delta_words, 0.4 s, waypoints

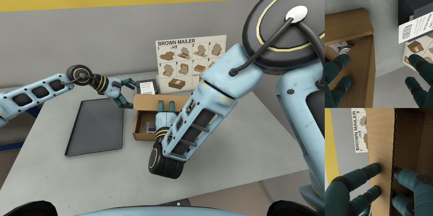R 15 368 300, 3 22 98, -1 98 -22, 0, tips 18 -3 130, 19 12 129, -19 10 132, -19 -3 128. L -131 422 397, 65 72 24, 3 -34 94, 79, tips 19 48 131, 19 -47 131, -19 -49 131, -19 48 131. Base. Head 0 52. Camera 1434, 0 79 61, 100 0 0

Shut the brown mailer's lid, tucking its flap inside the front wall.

R left 1 down 15 near 29 tipnear 7 cw 1t500511496i500482490m500473484r500512495 L left 1 down 7 near 16 tipaway 13 tipright 1 open 1t500500499i500500500m500501500r500500500 B500500500
